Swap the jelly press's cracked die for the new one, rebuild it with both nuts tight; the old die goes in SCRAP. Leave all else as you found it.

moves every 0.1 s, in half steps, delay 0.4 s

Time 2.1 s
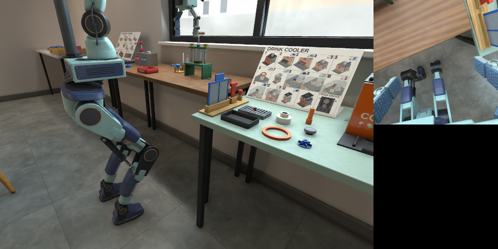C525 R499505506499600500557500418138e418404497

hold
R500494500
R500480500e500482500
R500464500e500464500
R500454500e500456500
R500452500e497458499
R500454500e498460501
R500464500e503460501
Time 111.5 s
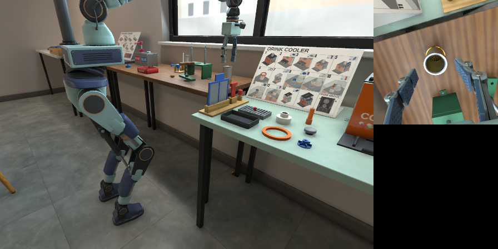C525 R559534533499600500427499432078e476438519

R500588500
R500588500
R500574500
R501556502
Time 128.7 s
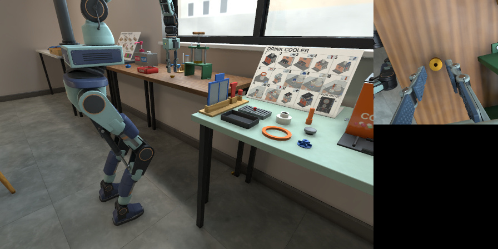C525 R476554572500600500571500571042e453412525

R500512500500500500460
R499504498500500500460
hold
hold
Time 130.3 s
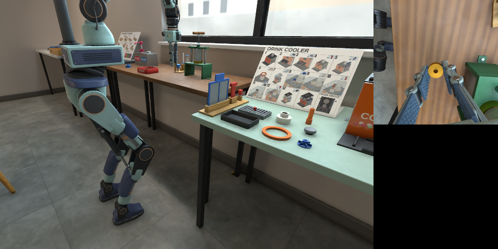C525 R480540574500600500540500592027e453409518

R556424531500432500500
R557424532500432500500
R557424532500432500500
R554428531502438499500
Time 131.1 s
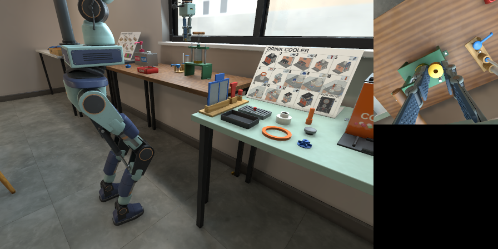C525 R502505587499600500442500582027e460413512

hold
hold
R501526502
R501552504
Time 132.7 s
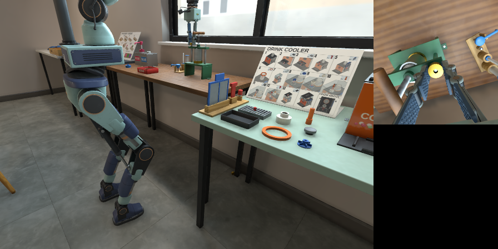C525 R509513591500600500441500581027e466421517

R501502502500612500500
R501502502502612499500
R501502502502610499500
R501502502500612500500
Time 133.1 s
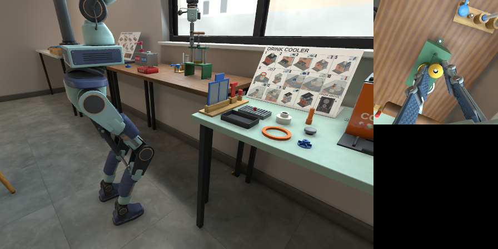C525 R509513591500600500514500599027e462418521

R501502502500612500500
R501502502502612499500
R501502502502612499500
R501500502501610502500
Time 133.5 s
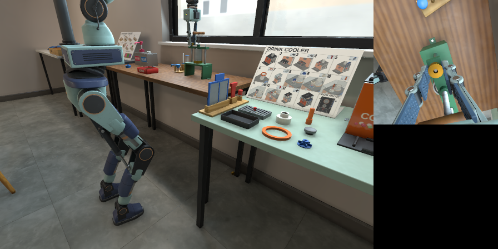C525 R509513591500600500583500556027e458416525

R501500502501612502500
R499500503500610500500
R499500503500612500500e488498513
R499500503503610501500
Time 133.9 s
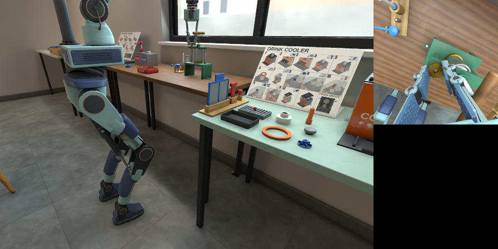C525 R509513591500600500597500476027e453414529

R501500502503612501500
R500500504500610500500
R500500504500610500500
R499500503503612501500
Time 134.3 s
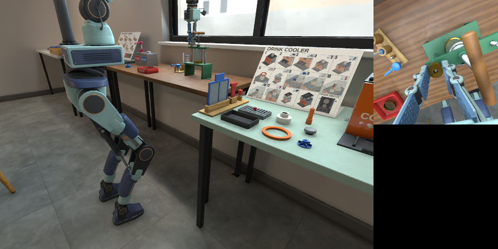C525 R509513591500600499547500412027e450413533

R499500503503610501500
R499500503502610499500
R500500504500612500500
R500500504500610500500
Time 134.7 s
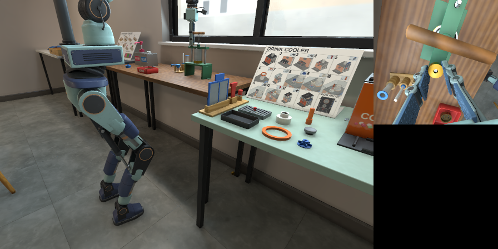C525 R509513591500600499466499406027e446413537

R499500503502612499500
R499500503503612501500
R499500503501610502500
R500500504500610500500
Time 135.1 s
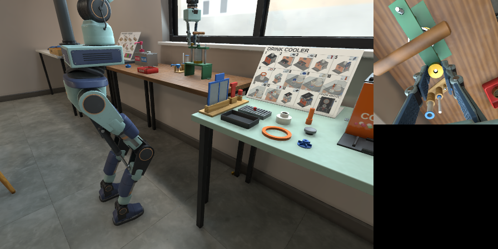C525 R509513591500600499408500461027e443414541

R500500504500600500500
R500500504501584502500
R500500504501548502500
R500500504500516500500
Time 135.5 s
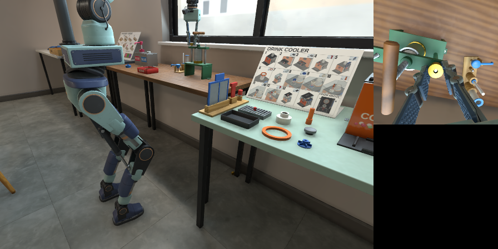C525 R509513591500600500409500542027e439415545

hold
hold
R499500503502498499511
hold
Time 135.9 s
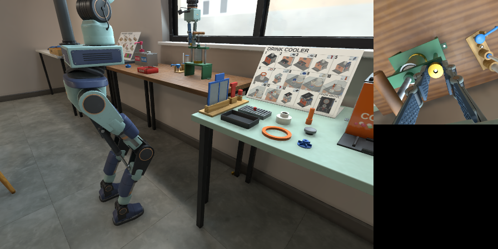C525 R509513591500600500441500580027e437416549

hold
hold
R499500498498494501500
R500500500498466501500
R500502500500434500500
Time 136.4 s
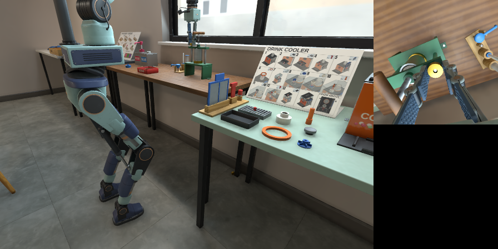C525 R509513591500600500441500580033e436416549

R502500499500408500500
R501498497500394500500
R500498500500390500500
R500500500500390500500
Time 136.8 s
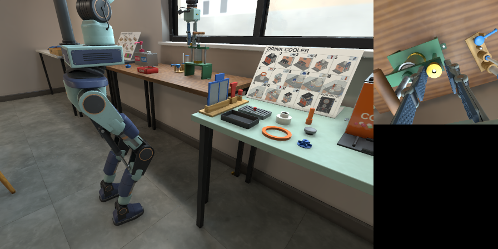C525 R509513591500600500433500574038e437416548

R500500500500390500500
R500500500502388499500
R500500500502388499500
R500500500499390498500
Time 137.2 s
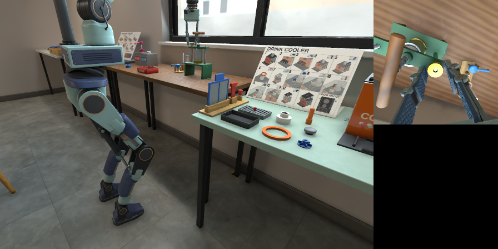C525 R509513591500600500400500508038e440414544

R500500500499390498500
R499498498500390500500
R501498497500390500500
R502500499500390500500
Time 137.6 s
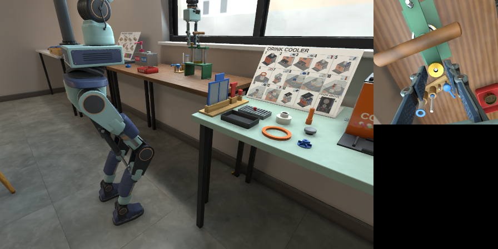C525 R509513591500600500428500431038e444413540

R500500500500388500500
R500500500500388500500
R500500500499390498500
R500500500499390498500
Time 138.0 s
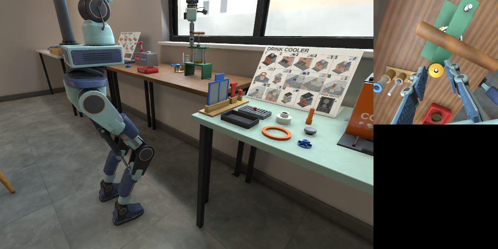C525 R509513591500600500501500400038e447413536

R500500500500390500500e523506476
R500500500500388500500
R502500499500388500500
R500500500499390498500
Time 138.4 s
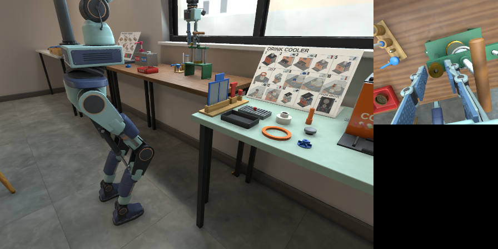C525 R509513591500600500575500434038e451413532

R500500500499388498500
R499500498500390500500
R499500498500388500500
R502500499499388498500
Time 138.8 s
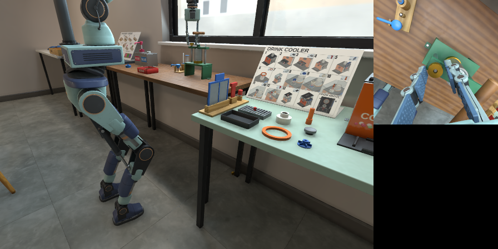C525 R509513591500600500599500511038e455415527

R500500500499390498500
R500500500500390500500
R500502500500390500500
R502502499500390500500
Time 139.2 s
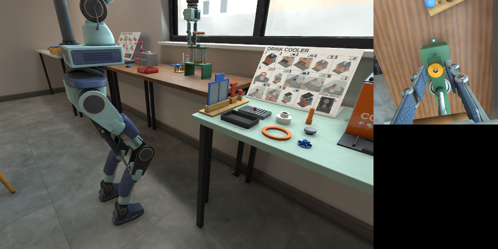C525 R509512591500600500558500582038e459416523

R499500498499402498500
R500500500499418498500e520514484
R500498500500452500500
R502500499501484502500
